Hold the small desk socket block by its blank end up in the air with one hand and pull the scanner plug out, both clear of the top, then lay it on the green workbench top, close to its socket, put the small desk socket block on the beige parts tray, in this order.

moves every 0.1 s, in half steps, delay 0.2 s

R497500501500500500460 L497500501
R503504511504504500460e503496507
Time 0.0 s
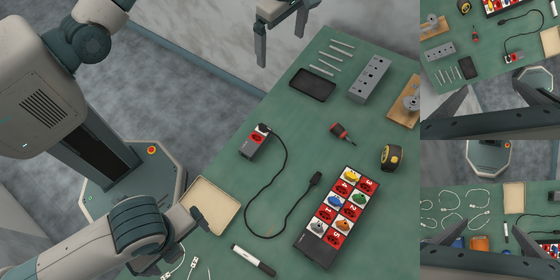C562 R460672272500600500577500564128e381624247 L526656395500600500423500436128e476592463

R508510529514512499460e508496510
R520520552526524499485e517504515
R528528573535536500500
R537532593545544499500
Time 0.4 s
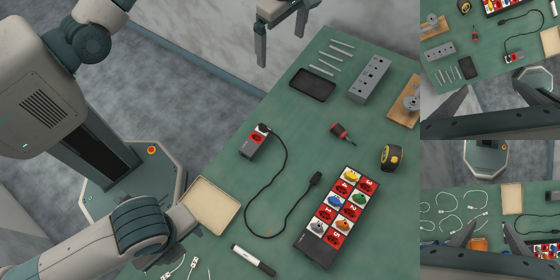C562 R462673275500600504579498561074e381623248 L526656395500600500423500436128e476592463

R544536604551548501500 L495502501
R549538612555552498500
R552538614557554499500
R552536614557554499500
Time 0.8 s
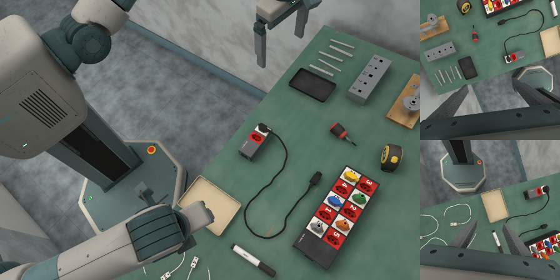C562 R468678289503596527591486539074e384629250 L526656395500600500423500436128e476592463

R553534612558554500500
R553534612559554499500
R555534610559554499500 L497500501
R556534609558554498500
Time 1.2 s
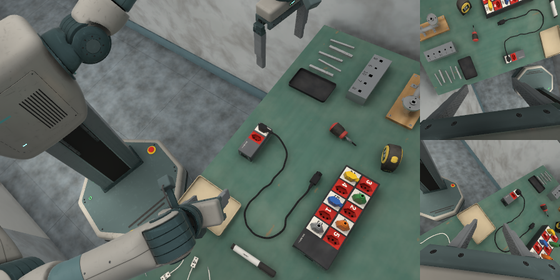C562 R477684307515584552598479505074e385643252 L526656395500600500423500436128e476592463

R557532607557556499500
R558530605557556499500
R556530604557554499500
R555536602555550498500
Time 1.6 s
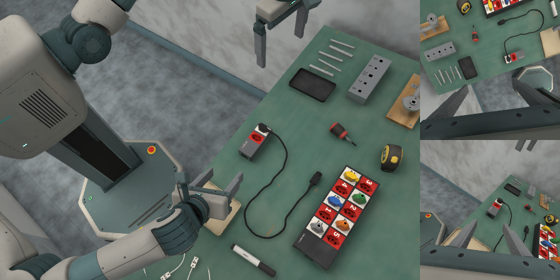C562 R486689324533565568594483470074e383660255 L526656395500600500423500436128e476592463

R555544599548544499500
R551554594536534499500
R545566588523522497500
R535566573
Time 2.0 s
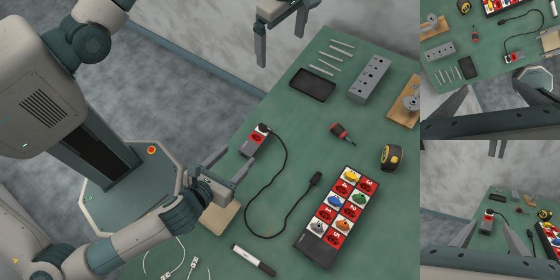C562 R496695340552545573582496443074e381678262 L526656395500600500423500436128e476592463

R527560559
R516542540
R507524523
hold
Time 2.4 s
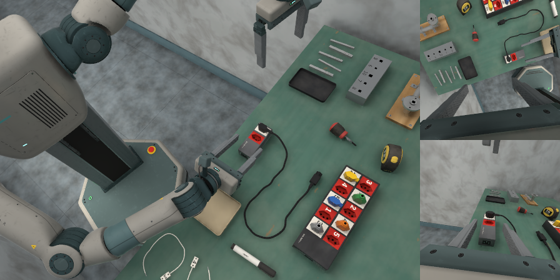C562 R502705351557539572578500438074e383687273 L526656395500600500423500436128e476592463

hold
hold
hold
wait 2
R496500500
